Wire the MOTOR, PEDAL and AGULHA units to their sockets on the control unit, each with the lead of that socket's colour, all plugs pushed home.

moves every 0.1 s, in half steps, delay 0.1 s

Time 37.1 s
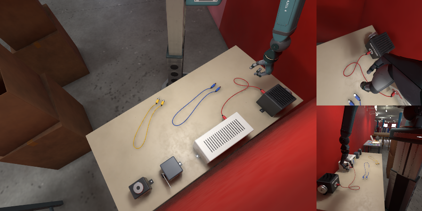C564 R615707398460579546552561440017t515525624i515569625m506544574e596566417

R464470501516568516500
R462470501516568518500
R462472501514566518500
R464472503513566521500
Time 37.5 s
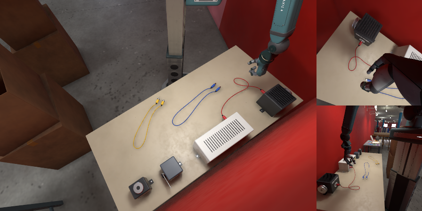C564 R609701398477571567517571431017t515525624i515569625m506544574e591564415

R464470505513566523500
R463470507511566525500
R463470507511564525500
R463470507512564527500
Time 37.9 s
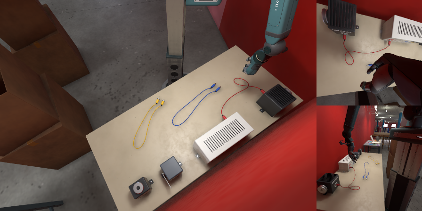C564 R601694400506562578468575443017t515525624i515569625m506544574e584560413

R465470507512564529500
R465470509512562531500
R465468509510562533500
R465468509511560535500
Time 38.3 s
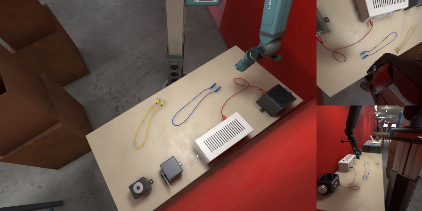C564 R593687401529560574432568471017t515525624i515569625m506544574e578557412

R465466509511560537500
R465466509511558539500
R465466511511556541500
R465466509512556543500
